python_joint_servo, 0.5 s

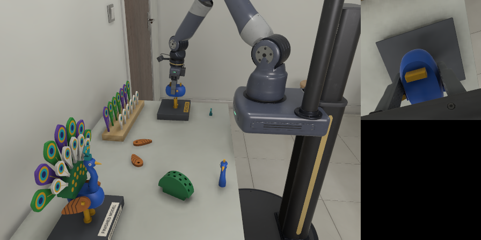R joints 32 48 96 6 31 -37, 443 -227 882, 11 0 -99, -1 -100 0, 55. Torso joints 576. Base. Camera 297 1065 1392, 8 -88 -46, -100 -9 0
arm.servo_j([0.563, 0.846, 1.674, 0.110, 0.534, -0.649])
arm.gripper.move(0.055)
torso.move(0.576)
base.move(0.000, 0.000, 0.000)

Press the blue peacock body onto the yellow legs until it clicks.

arm.servo_j([0.563, 0.871, 1.670, 0.115, 0.515, -0.663])
arm.gripper.move(0.045)
